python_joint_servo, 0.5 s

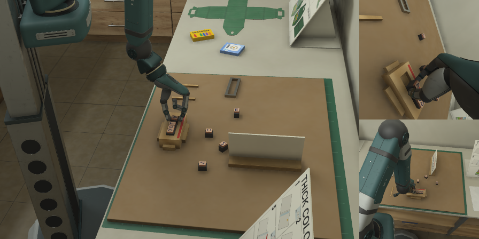R joints 36 54 133 -43 -37, 376 -242 67, -15 -34 -93, 99 -13 -11, 11, tips 16 28 124, 15 63 126, 6 44 66. Torso joints 841. Base. Camera 282 -1461 960, 7 80 -59, 99 -13 -6
arm.servo_j([0.633, 0.939, 2.326, -0.756, -0.643])
arm.gripper.move(0.011)
arm.move_thumb(0.016, 0.028, 0.124)
arm.move_index(0.015, 0.063, 0.126)
arm.move_middle(0.006, 0.044, 0.066)
torso.move(0.841)
base.move(0.000, 0.000, 0.000)

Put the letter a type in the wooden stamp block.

arm.servo_j([0.641, 0.999, 2.353, -0.945, -0.651])
arm.gripper.move(0.000)
arm.move_thumb(0.016, 0.034, 0.123)
arm.move_index(0.016, 0.058, 0.125)
